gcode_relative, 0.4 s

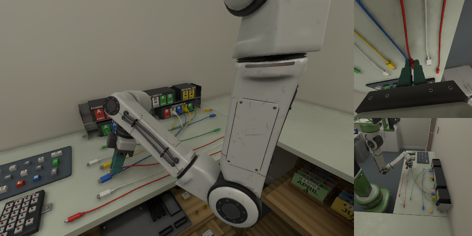R 615 224 48, 3 42 -91, -100 8 0, 11. Base. Camera 167 245 419, 78 -44 -45, -51 -86 -3

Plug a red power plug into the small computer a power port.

G91 G1 X47.2 Y-17.4 Z6.0 A0.1 B0.1 C-16.0 S0.0
